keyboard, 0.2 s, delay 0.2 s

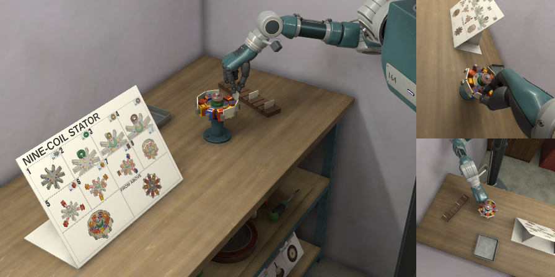R 74 902 1627, -3 100 -2, -95 -4 -30, 0, tips 15 38 124, 17 51 125, 6 44 64, -11 42 57, -22 41 52. Base. Camera 1858, -1 55 83, 100 1 0

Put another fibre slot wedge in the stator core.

> f3
